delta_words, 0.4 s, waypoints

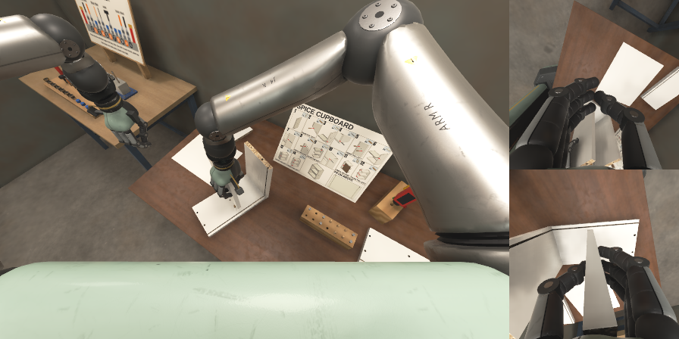R -84 570 291, 0 100 0, -81 -1 -59, 9, tips 0 -14 143, 23 13 146, 0 13 146, -23 13 146. L -376 474 415, 3 100 3, 25 -3 97, 0, tips 0 9 145, 23 -2 146, 0 -6 147, -23 -3 146. Base. Head 0 57. Camera 774, 0 84 54, 100 0 0

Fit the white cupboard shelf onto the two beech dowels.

R up 1 tipaway 0 close 9t500532481i500478490m500476487r500477488 L right 141 up 17 near 10 tipnear 6 cw 25 tipright 5t500498499i500500500m500503498r500501500 B500500500
